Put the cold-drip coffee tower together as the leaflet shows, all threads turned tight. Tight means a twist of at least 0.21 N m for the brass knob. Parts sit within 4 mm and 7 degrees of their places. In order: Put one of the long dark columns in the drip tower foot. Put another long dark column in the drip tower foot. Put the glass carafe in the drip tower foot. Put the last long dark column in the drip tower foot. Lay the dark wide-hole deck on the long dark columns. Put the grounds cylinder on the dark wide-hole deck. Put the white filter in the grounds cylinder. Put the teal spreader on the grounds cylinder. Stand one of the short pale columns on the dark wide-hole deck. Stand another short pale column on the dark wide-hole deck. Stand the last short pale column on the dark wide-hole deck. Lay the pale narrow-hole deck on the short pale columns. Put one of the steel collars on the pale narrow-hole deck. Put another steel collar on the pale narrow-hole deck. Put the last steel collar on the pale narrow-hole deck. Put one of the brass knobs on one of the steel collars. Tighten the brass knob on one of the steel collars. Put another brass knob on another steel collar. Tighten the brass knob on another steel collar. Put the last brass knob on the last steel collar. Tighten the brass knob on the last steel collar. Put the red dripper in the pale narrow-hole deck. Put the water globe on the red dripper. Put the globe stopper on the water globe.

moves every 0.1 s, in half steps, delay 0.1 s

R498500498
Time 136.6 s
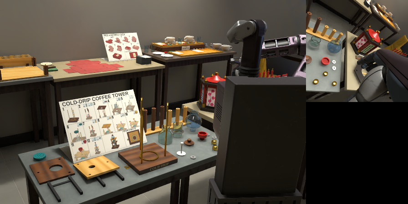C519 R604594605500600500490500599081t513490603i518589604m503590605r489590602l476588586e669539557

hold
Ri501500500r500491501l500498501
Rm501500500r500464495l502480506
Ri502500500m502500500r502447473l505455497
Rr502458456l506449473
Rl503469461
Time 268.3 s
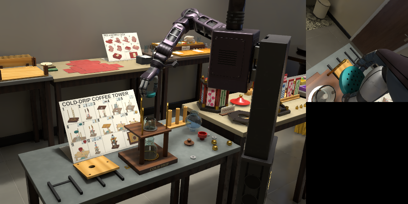C519 R505602591500600499429500430051t513509605i520572606m505573605r491535547l482535543e553525655

hold
hold
hold
hold
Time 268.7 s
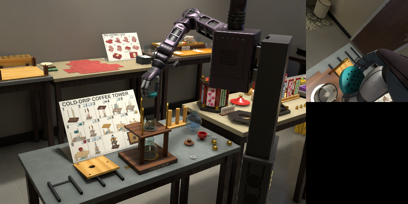C519 R505602591500600500429500430051t513509605i520572606m505573605r491535547l482535543e553525655

hold
hold
hold
hold
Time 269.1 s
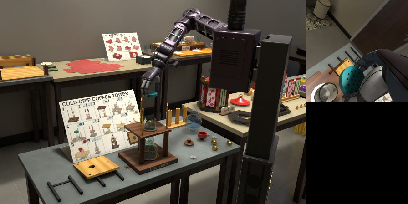C519 R505602591500600499429500430051t513509605i520572606m505573605r491535547l482535543e553525656

hold
R502486498
R502482498e509494504
R501520496e500538510
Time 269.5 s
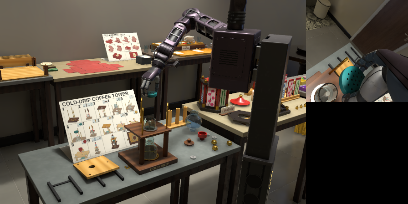C519 R505602591500600499429500430051t513509605i520572606m505573605r491535547l482535543e554524656

R501572496t502515498i498492500m500491498r500501500
R500602500
R498602500
R500584498
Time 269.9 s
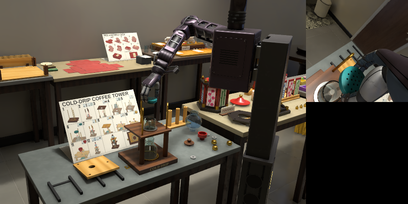C519 R505615591500600499429500430051t514508605i519572606m505572605r492536547l482535542e552541657

R501560496502500502500
R501530496
hold
Rt499516498
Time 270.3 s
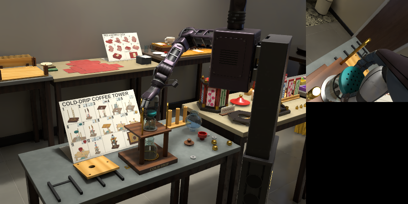C519 R505626591500600500429500430051t514508605i519572606m505572605r492536547l482535542e551548657

hold
hold
R502502498
R502506498
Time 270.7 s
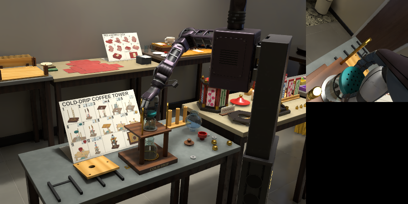C519 R505626591500600500429500430051t513508605i519572606m505572605r492536547l482535542e551548657

R502510500
R502512500
R502514498
R502512498
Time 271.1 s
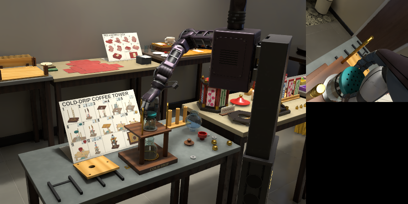C519 R506628591500600500429500430051t513508604i519572606m505572605r492536547l482535542e552550657

R502510498
R502512498
R501512496
R499512496
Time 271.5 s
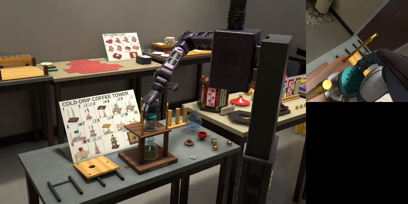C519 R506630591500600500429500430051t513508604i519572606m505572605r492536547l482535542e552552657

R500510498
hold
Ri500493500
hold
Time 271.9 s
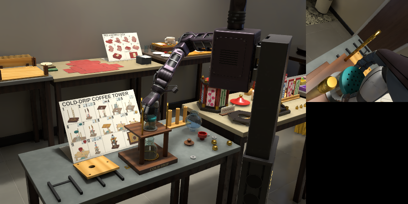C519 R506632591500600500429500430051t513508604i520572606m505572605r492536547l482535542e552554657

hold
Rt500508500i500496500m500496500
R500500498500502500500t500499500i499500500m500499500
R500500498500504500500t500498500i499502500m500502500
R502500498500504500500t500496500i500504500m500504500
R500500498500504500500t500489500i500511500m500511500r500500501l500499501
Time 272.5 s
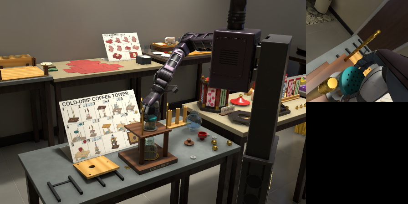C519 R506632591500600500428500431055t513506605i519574606m505574605r492536547l482535542e552555657

R500496498500504500500t500487500i500511500m500511500r500500503l500498504
R500482498t500491500i500507500m500507500r500499504l500499503
R502468498r500498505l501498503
R502464498l501499504
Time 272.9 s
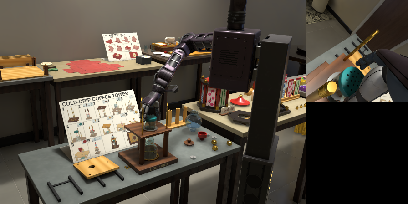C519 R506631591500600500426500433079t513494604i520585606m506585605r492536550l482533545e553554657

R502468498r500500502
R499480496r500500502
hold
Rl500500501
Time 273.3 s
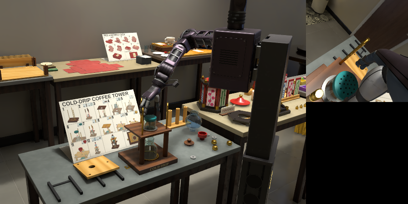C519 R506625591500600500426500432079t513493604i520585606m506585605r492534554l482532549e553550658

Rr500500501
R502500498
R502484500t500512500i500491500m500488500e498478500
R502456502500502500500e501456504
R505430517500510500500t500510500i500492499m500488500
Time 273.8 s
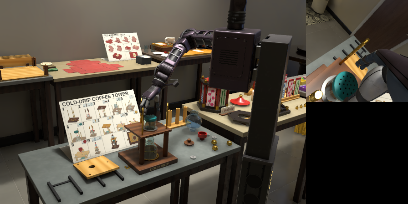C519 R506624591500600500426500433073t513496605i519582606m506582605r492534555l482532550e553548658

R514418546502524500500i500492499m500495500
R524430579502538500500t500504500i500497500m500496500
R534454608500552500500i500496500
R537482623500560500500t500503500
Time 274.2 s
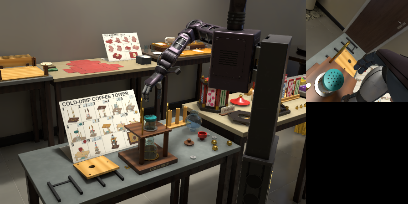C519 R509608603500600500415500448051t513507605i519571606m505570605r492534555l482532550e569538666

R538504629500564500500t500502500m500498500e621518531
R537520627500562498500m500499500e609520519
R537532625502562498500t500505500i500498500m500497500e597524511
R535540626502562500500t500501500i501500500m500501500e584526505
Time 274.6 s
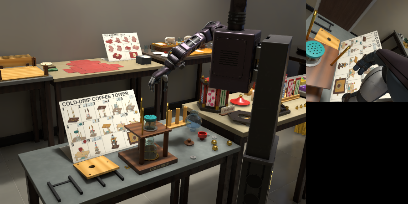C519 R516609626500600499401500484047t513509605i519569605m505568605r492534555l482532550e587541670

R535546626502562500500t500499500m500501500e571524497
R537550623502560500500
R536556622502558500500
R533562618502558500500
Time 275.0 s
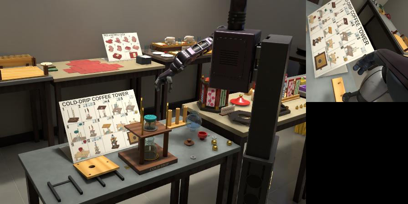C519 R524619655500600500405500532046t513510605i520569605m505569605r492534555l482532550e604547670

R531564616502556500500
R530570612502554500500
R529576606502552500500e474522501
R527582595502546500500e462526501
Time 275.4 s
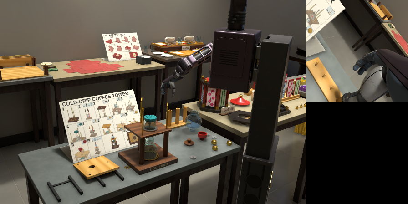C519 R530631676500600500422500562047t513510605i520569605m505569605r492534555l482532550e605550670

R520582576502538500500
R513574548500526500500
R504560522
R501542504502504500500
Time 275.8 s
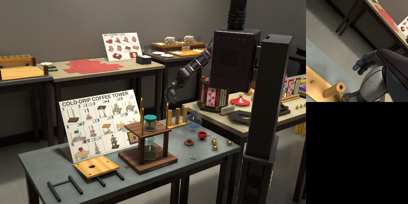C519 R535647693500600500442500581047t513510605i520569605m505569605r492534555l482532550e597556670

hold
hold
hold
hold
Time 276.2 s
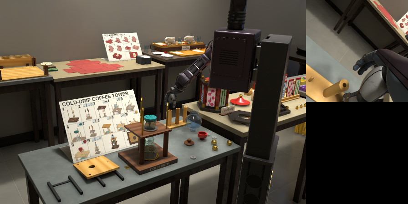C519 R535652694501600500443500582047t513510605i520569605m505569605r492534555l482532550e595559669

R497526496t500505500i500495500m500495500
R495552497
R495562497i500495500m500495500
R497552496t500504500i500494500m500495500
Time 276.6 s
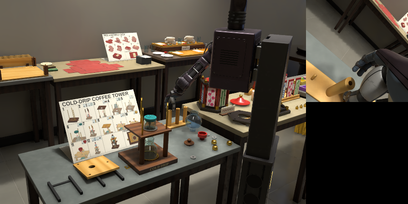C519 R534661693501600500443500582038t513514605i520564605m505564605r492534555l482532550e591565668

R499530496t500505500i500494500m500495500
Ri500494500m500495500
R502500498t500505500i500494500m500495500
Rt500505500i500494500m500495500
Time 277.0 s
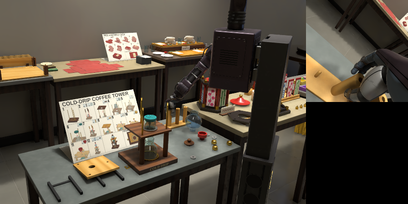C519 R534665693501600500443500582026t513519605i520557606m505558605r492534555l482532550e589568667

Rt500506500i500494500m500495500
Rt500506500i500494500m500495500
Rt500501500i499494500m500497500
Rt500504499i499498499m500498499
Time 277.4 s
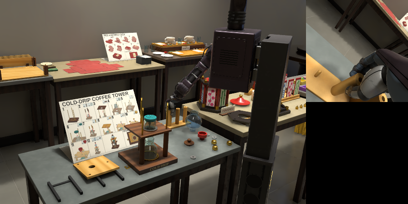C519 R534665693501600500443500582018t513522605i521551606m506554606r492534555l482532550e589568667

Rt500510497i499497498m500497498r500500499l500501499
Rt501514496i499496498m500495498r500500497l501500498
R500498498l501500498
Ri499494499m499494498l501500498
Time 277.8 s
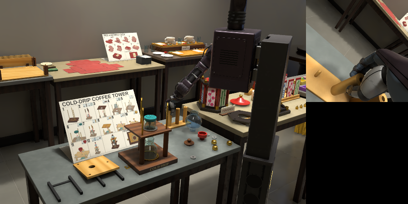C519 R535665693501600500443500582016t513524604i520551605m506554606r492534553l483533548e589568667

Rt501511497i499494498m499493497r500500498l501500498
hold
hold
Rm500494498
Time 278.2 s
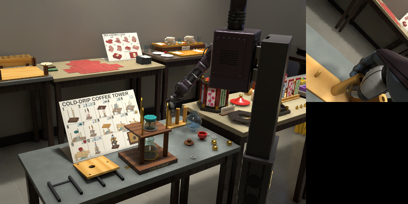C519 R534665693501600500443500582015t513524605i520551605m505554605r492534551l483533546e589568667

hold
hold
Rl501500499
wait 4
R500470498e508476509
R500440498e521454515
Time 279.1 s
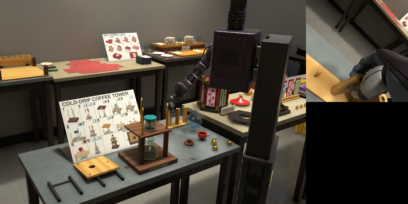C519 R534663693501600501443500582015t513524605i520551605m505554605r492534551l483532546e589567667

R499416494500498500500e533444516
R496408487500494500500e543442513
R483402464498484500500e538448509
R471402440498472500500e536452506
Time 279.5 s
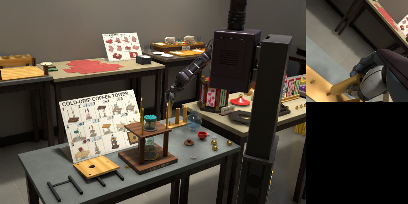C519 R534648692500600501441500581015t513524605i520551605m505554605r492534551l483532546e595558669

R461404420500464500500
R455406411500460500500
R452412405500456500500
R450416405500456500500
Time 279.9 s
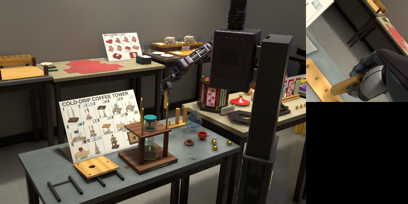C519 R525626673500600501420500560015t513524605i520551605m505554605r492534551l483532546e601548670

R450418401500454500500e480470504
R447420400498454500500
R447422398498452500500
R449424397500452500500
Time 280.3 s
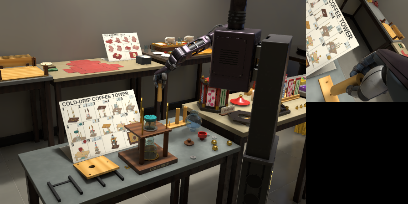C519 R514610654500600500405500531015t513524605i520551605m505554605r492534551l483532546e595542671

R449426395500452500500e440458495
R447430396498452500500e433452490
R446432394498452500500e428450485
R446434392500450500500
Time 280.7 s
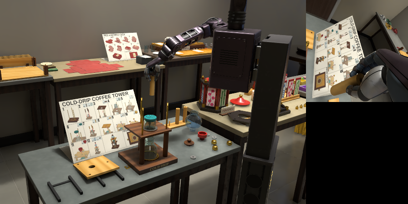C519 R504596633500600500400500498015t513524605i520551605m505554605r492534551l483532546e581533669

R449442395500452500500
R450452401500454500500
R458466414498460500500
R467484431498470500500e446484473
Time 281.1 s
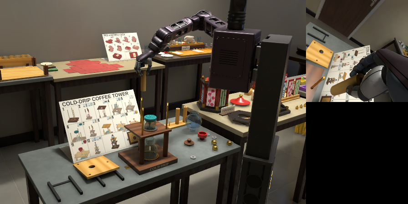C519 R493586613500600500406500466015t513524605i520551605m505554605r492534551l483532546e566526663

R480508459498482500500e464498482
R493524481500492500500
R499522494
hold
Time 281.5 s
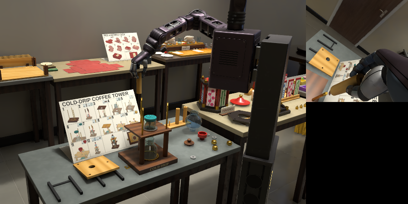C519 R491589608500600500409500458015t513524605i520551605m505554605r492534551l483532546e560527660

R500500498500500502500
hold
hold
R503500495
R507502495
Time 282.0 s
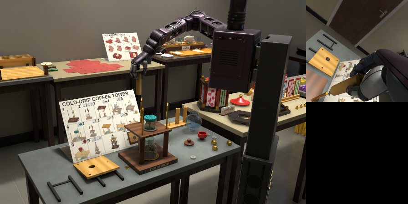C519 R491589608499600500409499458015t513524605i520551605m505554605r492534551l483532546e561527660

R511502494
R513502494
R513502494
R511502494
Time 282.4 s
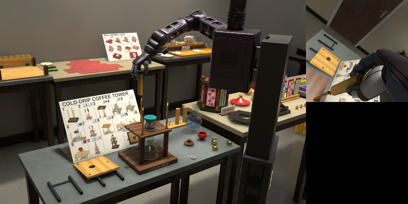C519 R492589607499600500409499458015t513524605i520551605m505554605r492534551l483532546e561527661

R507504495
R505506495
R503508495
R502508498
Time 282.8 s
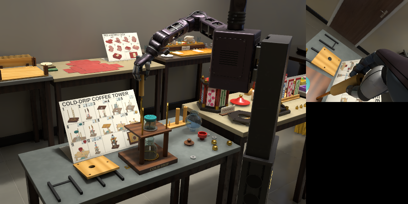C519 R494590607499600500409499458015t513524605i520551605m505554605r492534551l483532546e562528661

R500508498
R500508498
R501510496
R501510496
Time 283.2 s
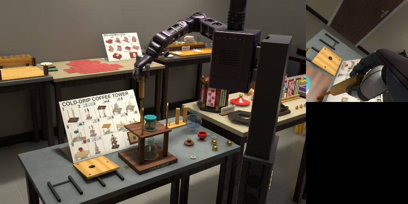C519 R494592607499600500409499458015t513524605i520551605m505554605r492534551l483532546e561529661

R501510496
R500510498
R500510498
R500510498
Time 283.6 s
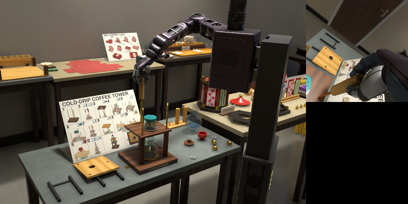C519 R494594607499600500409500458015t513524605i520551605m505554605r492534551l483532546e561530661

R502508498
hold
hold
hold
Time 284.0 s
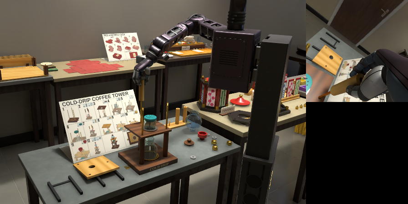C519 R494596607499600500409499458015t513524605i520551605m505554605r492534551l483532546e561532662

hold
R501522494502500500500t500503500i500499500m500499500r500500504l499500504
R501548492506500501500t500507498i499497499m500497498r500500503
R501570494t501512497i499495499m500494498r500501500l499501500e483540497
R499580496r500500498l501500498e483548495
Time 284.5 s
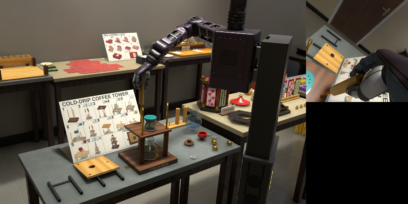C519 R494602606499600502409500458016t512524605i520551605m505554605r492534554l482532549e559535661

R501580496i499495498r500500498l501500498
R502576498r500500498l501500498
R500562498r500500498
R500548498
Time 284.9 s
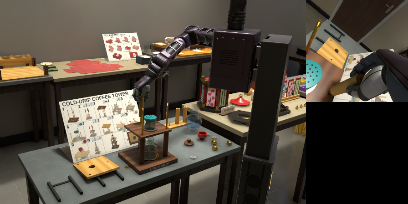C519 R494620606499600502409500458016t513524605i520551605m505553605r492534551l483533546e556547660

R499534496r499500498l500500498
R501526496
hold
R500504498r500501498l500501499
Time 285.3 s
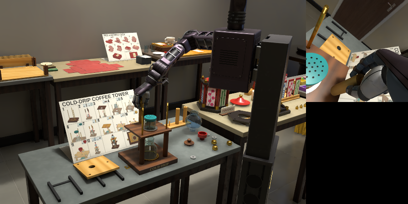C519 R494625606499600503409500458015t513524605i520551605m505553605r491534549l482533544e556551660

hold
hold
Rt501509497i500497499m500496498
R500498498500502500500t500503500i500499500m500499500
Rt500499500i500501500m500501500r500500501
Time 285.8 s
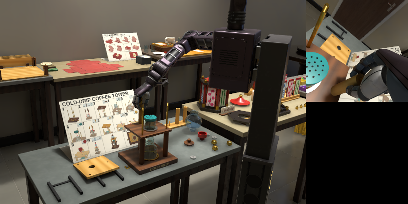C519 R494625606499600503409500459016t513523605i520551605m505554605r492535548l482534543e556552660

Rt500497500i500503500m500503500
Rt500495500i500505500m500505500
Rt500486499i500515500m500514500r500499502l500500502
Rt500489499i500514500r500498503l500499502
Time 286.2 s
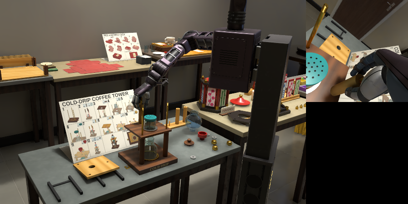C519 R494625606499600502409500459025t513519605i520555605m505558606r492535548l482534543e556552660

Rt500494500m500508500r500499505l500499505
Rt500499500
hold
R502484498t500499500i500501500r500500502
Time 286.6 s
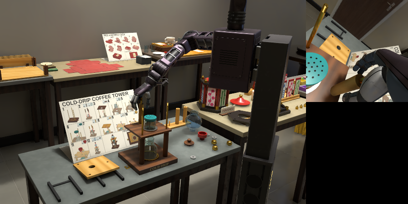C519 R494625606499600502409500459045t513510604i520568605m506568606r492534554l482533548e556552660

R502458498t500499500i500501500l500500502
R505428503500504500500
R510408512500510500500
R523412537500520500500e544440520
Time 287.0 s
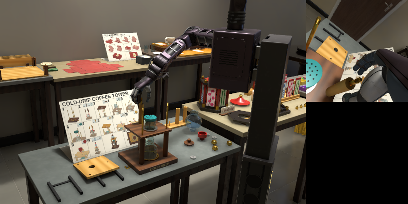C519 R495613608499600502408500462046t513510604i520568605m506568606r492533555l482533550e559544662

R540432566500536500500e573456532
R556462594500550500500e596484536
R562492609500558500500e606506534
R565516614500560500500
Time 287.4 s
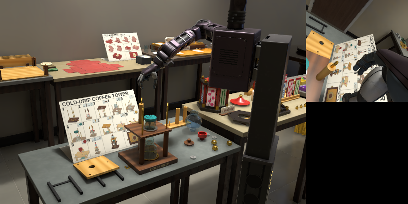C519 R505604625499600502400499492046t513510604i520568605m506568606r492533555l482533550e577539668

R565528610500560500500
R562538609500558500500
R562544607500558500500
R560548607500558498500
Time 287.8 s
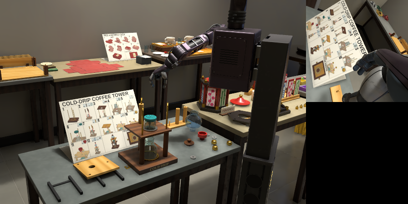C519 R516610645500600502404499528046t513510604i520568605m506568606r492533555l482533550e592544671

R560552607500556500500
R560556605502556500500
R559560601502554500500
R557564601500554500500
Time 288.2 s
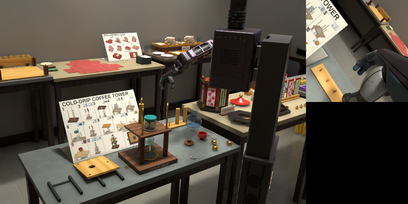C519 R530623670500600501426500567046t513510604i520568605m506568606r492533555l482533550e606549670

R555566600500552500500e506510499
R554570598500552500500e494508501
R552572596500552500500
R548572585502546500500
